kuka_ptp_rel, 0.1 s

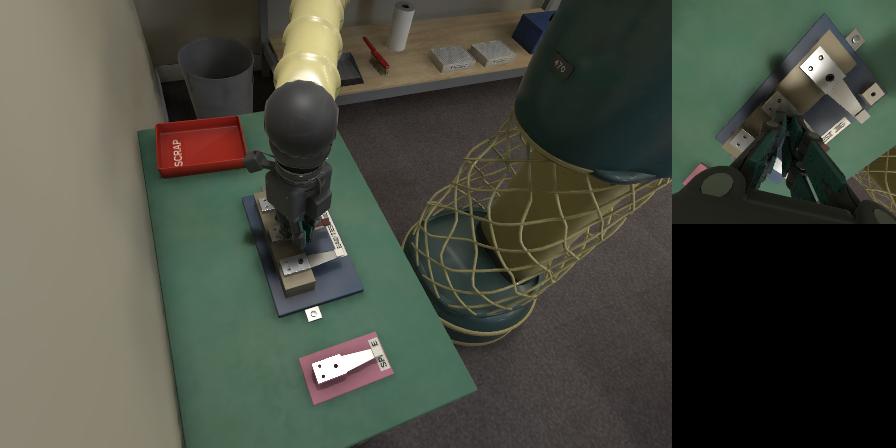R joints 86 8 94 78 86 93 130, 788 180 72, 0 0 -100, -86 -50 0, 7. Torso joints 646. Camera 891 523 605, -26 -52 -81, -95 30 11

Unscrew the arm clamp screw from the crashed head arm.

PTP_REL {A1 0.33, A2 0.21, A3 -0.53, A4 0.45, A5 0.30, A6 -0.18, A7 -10.17}
GRIP(6.4)
